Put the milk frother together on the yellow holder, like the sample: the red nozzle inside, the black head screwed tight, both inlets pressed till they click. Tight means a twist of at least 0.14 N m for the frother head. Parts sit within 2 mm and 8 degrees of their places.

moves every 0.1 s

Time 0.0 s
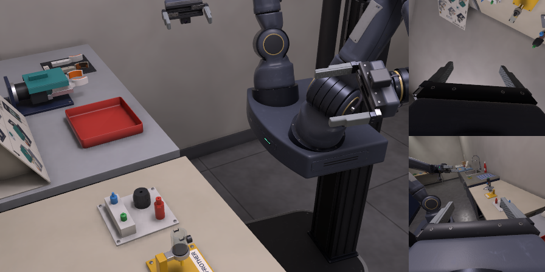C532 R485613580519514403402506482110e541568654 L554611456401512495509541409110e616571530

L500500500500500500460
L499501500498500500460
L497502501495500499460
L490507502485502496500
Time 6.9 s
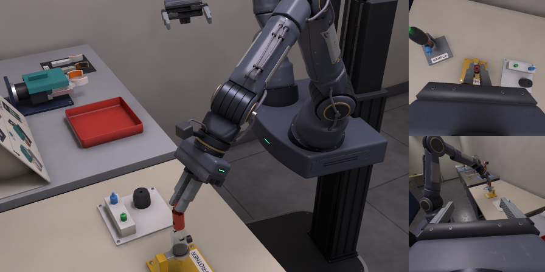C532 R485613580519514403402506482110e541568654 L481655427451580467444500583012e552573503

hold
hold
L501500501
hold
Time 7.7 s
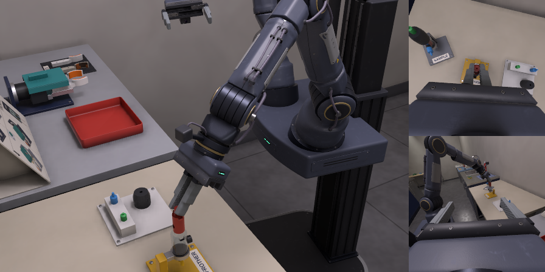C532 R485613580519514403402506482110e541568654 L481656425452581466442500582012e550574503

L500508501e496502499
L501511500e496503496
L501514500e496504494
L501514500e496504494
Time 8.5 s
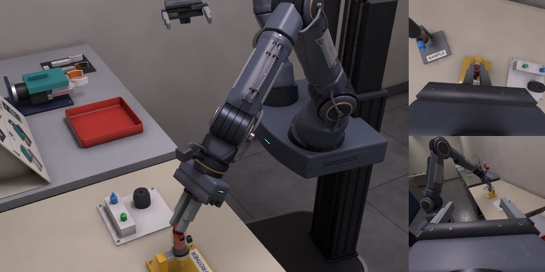C532 R485613580519514403402506482110e541568654 L481667425452580465442501581012e547577499

L501505501
L501503500
L501501500
L501500501
hold
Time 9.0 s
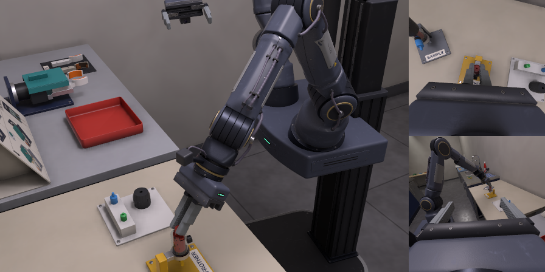C532 R485613580519514403402506482110e541568654 L481668425452580465442501581012e547577498

hold
L501500501501500500520
hold
hold
hold
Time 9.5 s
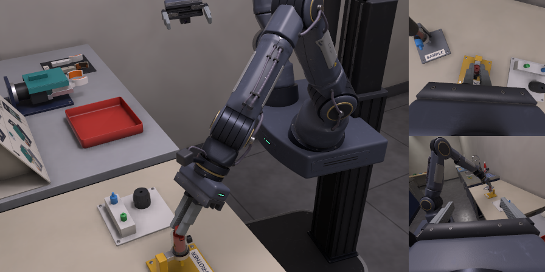C532 R485613580519514403402506482110e541568654 L481668425452580465442500581012e547577498

hold
hold
L501499500
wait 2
L501496500
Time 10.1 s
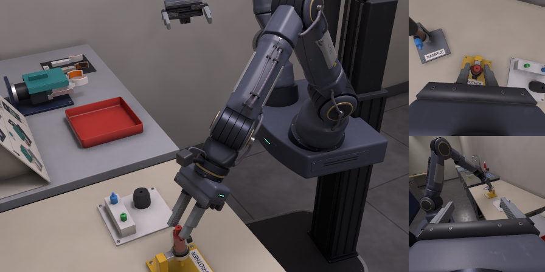C532 R485613580519514403402506482110e541568654 L481668425452581465442500581032e547577498

L501491501
L501482501
L501475501500500500527
L499477503501499500500
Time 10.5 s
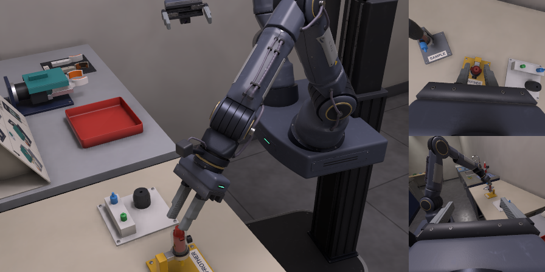C532 R485613580519514403402506482110e541568654 L481663425452581465442500581032e548575501

L497484507502498499500
L492493517506494498500
L488500528510491497500
L483508538513488494500e470507528
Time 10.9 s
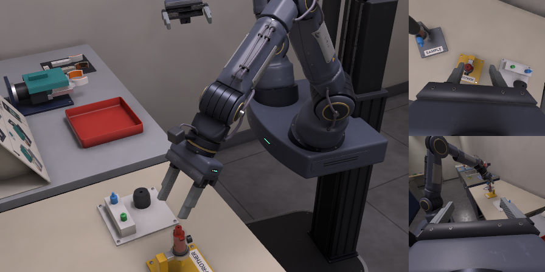C532 R485613580519514403402506482110e541568654 L477658432457585469435494576059e544575508

L480514543514487492500e464513529
L477520547514486492500e464517528
L478525548513486492500e465520525
L479528547513486491500
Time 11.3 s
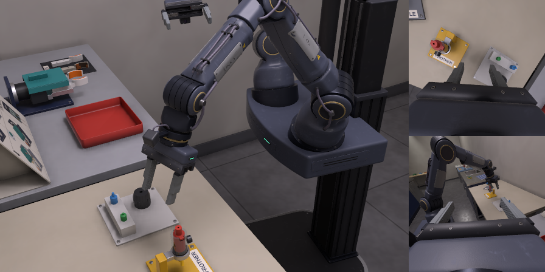C532 R485613580519514403402506482110e541568654 L468667452473594480420490559059e529582520

L480529546512485490500
L479529547512485490500
L480528546511485490500
L483523539509486491500
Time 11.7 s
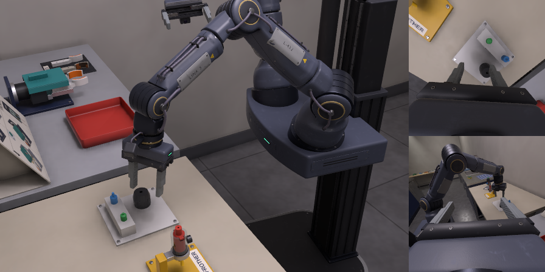C532 R485613580519514403402506482110e542568654 L460678470489599492409493541059e516593527

L487518531507488493500
L492511519504492496500
L496506509502496498500
hold
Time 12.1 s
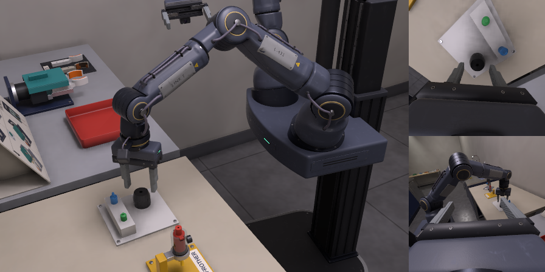C532 R485613580519514403402506482110e542568654 L454685481499600499403500526059e511600529

hold
L501499500
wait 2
L501502500501500500500
L501505499
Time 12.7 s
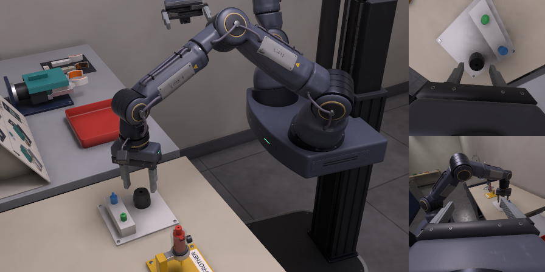C532 R485613580519514403402506482110e542568654 L454686482500600500403500525059e511600529

L501511499e495508501
L501516500
L501517500
L501514499500499500500
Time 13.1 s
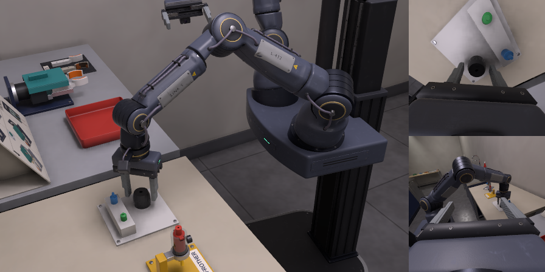C532 R485613580519514403402506482110e542568654 L454692481500600500403500525059e509603529

L501509500
L501504500
L501501500
hold
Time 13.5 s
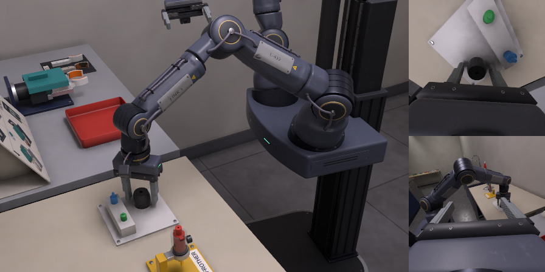C532 R485613580519514403402506482110e542568654 L454695481500600500403500525059e508605529

L501499500500500500478
hold
hold
hold
hold
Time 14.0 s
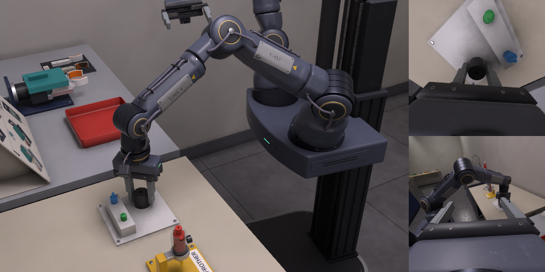C532 R485613580519514403402506482110e542568654 L454695481500600500403500525042e508605529

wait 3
L501496500
L502491498500499500500
L505479492500494500500
L509468484500487500500
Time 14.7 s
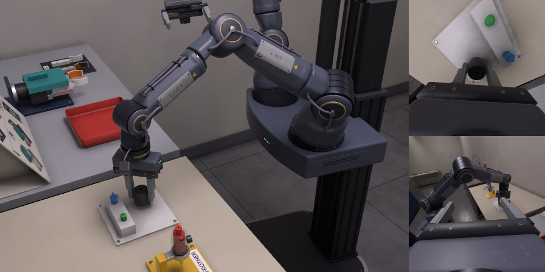C532 R485613580519514403402506482110e542568654 L455692481500600500403500523042e509603528

L515461472500479500500
L521458461500473500500e508490484
L525456452500469500500e508492478
L526459450500468500500e508495473
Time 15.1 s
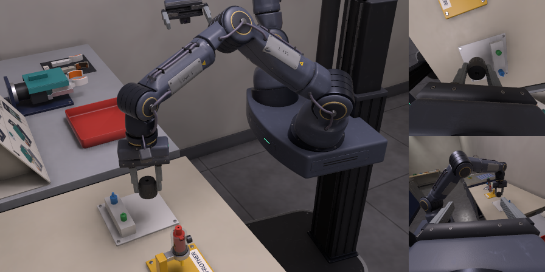C532 R485613580519514403402506482110e542568654 L463672464500600500402500482042e513598522

L527468449500469500500e506500469
L527478449500469500500e504505467
L527487449500469500500e503510465
L525496452500470500500
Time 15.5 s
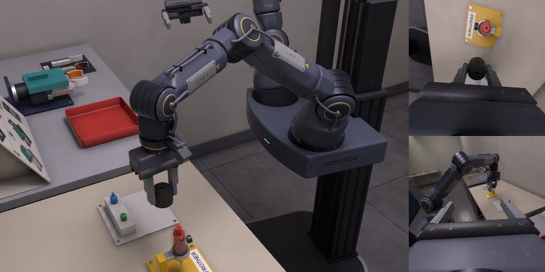C532 R485613580519514403402506482110e542568654 L474662442500600501421500439042e516599508

L523499457500471500500
L518500466500475500500
L512500479499483500500
L506500490499491500500
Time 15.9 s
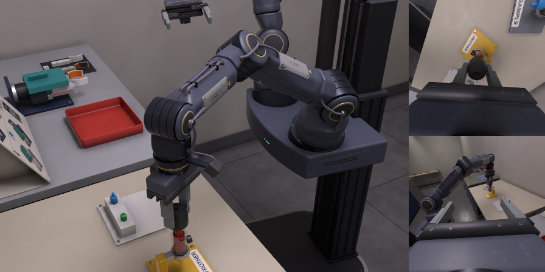C532 R485613580519514403402506482110e542568654 L481662426500600501448501415042e518604496

L502499497500496501500
hold
L501499500500500500500
hold
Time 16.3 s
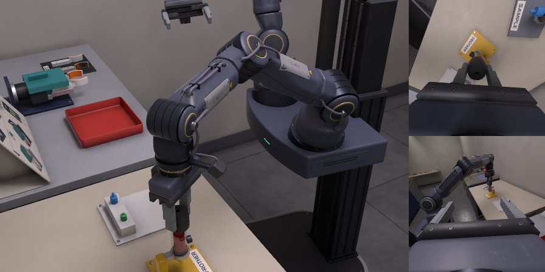C532 R485613580519514403402506482110e542568654 L482662425499600501451500413042e518604495

L501499501
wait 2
L501500501
L500502501499500500500
L500505501
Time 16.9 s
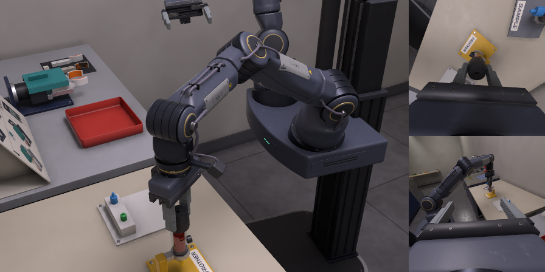C532 R485613580519514403402506482110e542568654 L482663425500600501451500413042e518604495

L500508501
L501509501
L501509501
L501507501500500501500
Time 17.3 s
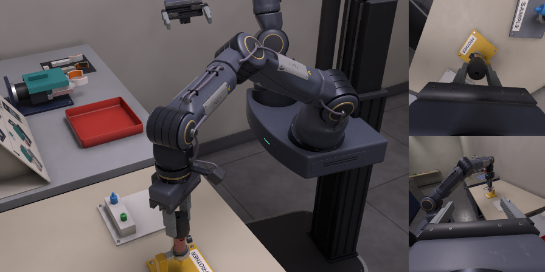C532 R485613580519514403402506482110e542568654 L482667425500600500451500413042e517605496

L500505501500502501500
L501503500500513500500
L501501501501526499500e501502497
L501501501500540500500
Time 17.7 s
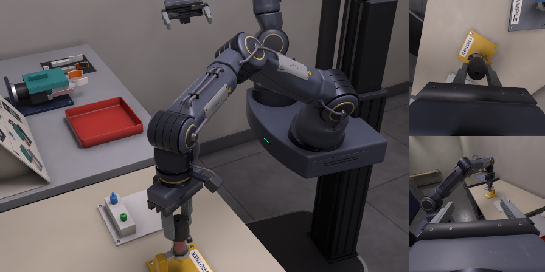C532 R485613580519514403402506482110e542568654 L481669425499600500435499424042e517605496

L501501501500550500500
L501501501500555499500e504498496
L501501501500556499500
L501501501500556499500
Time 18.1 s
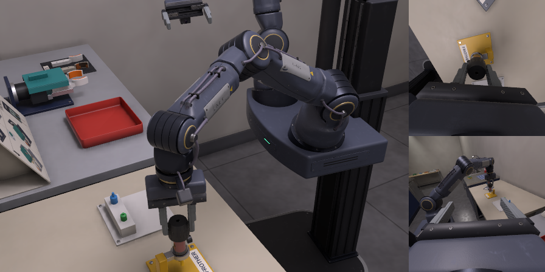C532 R485613580519514403402506482110e541568654 L481669426500600500400500494042e519603494

L501501501500555500500
L501501500500555500500e504498496
L501501500500556499500
L501501500500556499500
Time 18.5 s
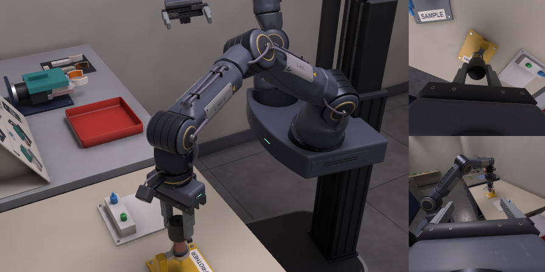C532 R485613580519514403402506482110e541568654 L482669426500600500428500569042e522601492

L501501501500557500500
L501501501500556500500
L501501501500555500500e504498497
L501501501500555500500
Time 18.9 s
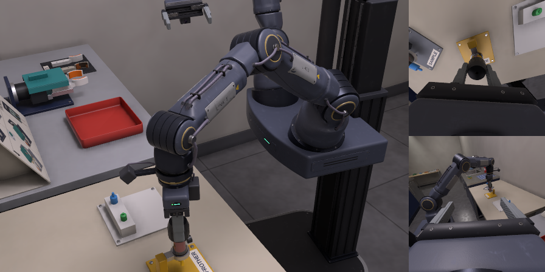C532 R485613580519514403402506482110e541568654 L482669425500600500503500600042e525599490

L501501501500557500500
L501501501500557500500
L501501501500555500500
L501501501500555500500
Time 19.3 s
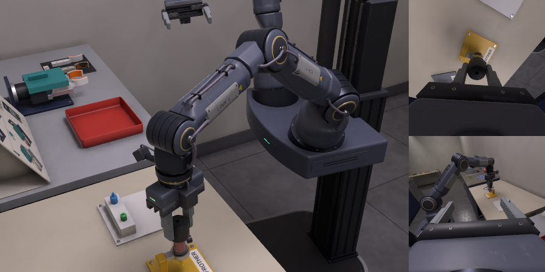C532 R485613580519514403402506482110e542568654 L482669425500600499577500564042e528598487

L501501501500555500500e505498496
L501501501500546500500
L501501501500534500512
L501501501500519500500
